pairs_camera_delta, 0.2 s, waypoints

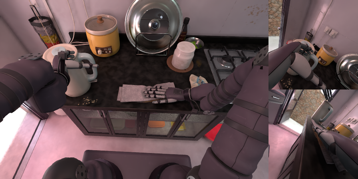R 165 87 822, -35 47 81, -90 -41 -15, 32, tips 61 119 83, 27 160 110, 4 171 116, -18 162 111, -42 136 96. L -205 -119 570, 47 -32 82, 84 44 -31, 114, tips 15 24 137, 21 -109 141, 4 -109 141, -13 -110 136, -28 -111 118. Camera 1467, 0 -59 -81

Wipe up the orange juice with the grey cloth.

R: position x=+30 y=+6 z=-1 rotation rx=-0.4 ry=+0.7 rz=-1.0 grip=-3 thumb thumb_x=+0 thumb_y=+0 thumb_z=+0 index index_x=+1 index_y=-2 index_z=+1 middle middle_x=+1 middle_y=-5 middle_z=+5 ring ring_x=+0 ring_y=-1 ring_z=+2 little little_x=+0 little_y=+0 little_z=+0 | L: position x=+0 y=+0 z=+0
